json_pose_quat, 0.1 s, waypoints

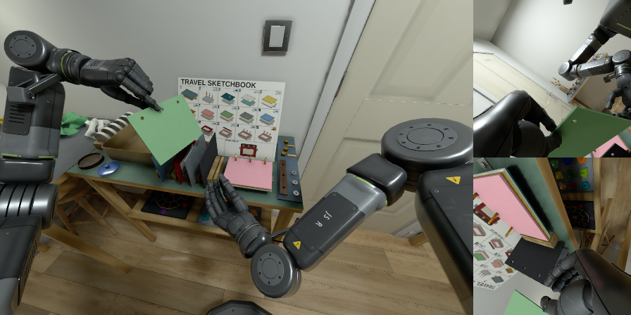R 426 67 934, 75 49 44, 31 33 -89, 14, tips 15 32 124, 21 61 125, 4 61 126, -12 61 122, -27 63 109. L 512 228 1094, 17 -61 -78, 26 79 -56, 0, tips 15 -40 124, 17 -53 126, 6 -45 63, -10 -43 56, -22 -41 51. Base. Head 4 33. Camera 172 7 1258, 73 6 -68, 7 -100 -1
{"right": {"position": [0.426, 0.067, 0.934], "rotation": [0.768, -0.451, 0.275, -0.362], "gripper": 0.014, "thumb": [0.015, 0.032, 0.124], "index": [0.021, 0.061, 0.125], "middle": [0.004, 0.061, 0.126], "ring": [-0.012, 0.061, 0.122], "little": [-0.027, 0.063, 0.109]}, "left": {"position": [0.512, 0.228, 1.094], "rotation": [0.123, 0.096, 0.937, -0.311], "gripper": 0.000, "thumb": [0.015, -0.040, 0.124], "index": [0.017, -0.053, 0.126], "middle": [0.006, -0.045, 0.063], "ring": [-0.010, -0.043, 0.056], "little": [-0.022, -0.041, 0.051]}, "base": [0.000, 0.000, 0.000], "head": [0.068, 0.571]}

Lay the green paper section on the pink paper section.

{"right": {"position": [0.422, 0.079, 0.942], "rotation": [0.821, -0.421, 0.210, -0.324], "index": [0.021, 0.062, 0.125]}, "left": {"position": [0.496, 0.224, 1.091], "rotation": [0.093, 0.105, 0.909, -0.393], "thumb": [0.017, -0.055, 0.119], "index": [0.019, -0.036, 0.119], "little": [-0.021, -0.040, 0.051]}, "head": [0.067, 0.575]}
